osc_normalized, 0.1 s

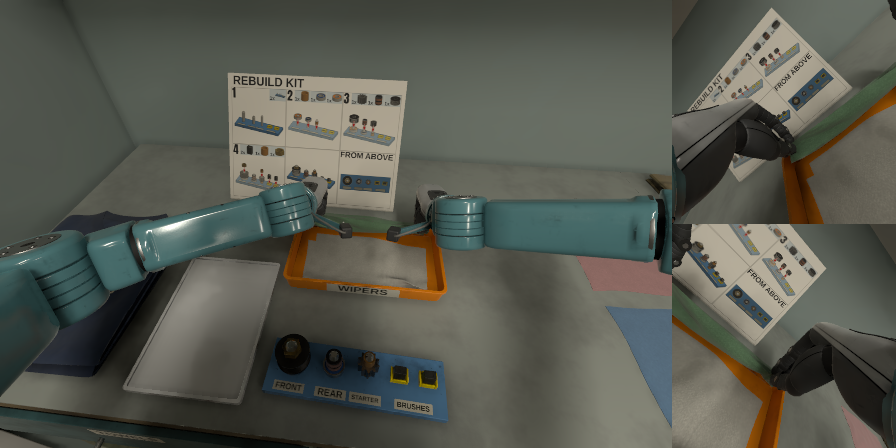R 644 -105 82, 29 0 -96, 96 0 29, 0, tips 15 34 124, 20 46 124, 5 46 124. L 643 106 81, 30 0 -96, -96 -1 -30, 0, tips 17 -45 124, 22 -59 125, 4 -47 126. Base. Head 7 45. Camera 159 10 540, 71 9 -70, 12 -99 0

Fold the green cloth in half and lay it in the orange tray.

[-0.062, -0.001, -0.026, -0.011, 0.036, -0.001, 1.00, 0.000, 0.000, 0.000, 0.000, 0.000, 0.000, 0.000, 0.000, 0.000, -0.061, 0.005, -0.029, 0.001, 0.039, -0.001, 1.00, 0.000, 0.000, 0.000, 0.000, 0.000, 0.000, 0.000, 0.000, 0.000, 0.000, 0.000, 0.000, 0.000, 0.000]
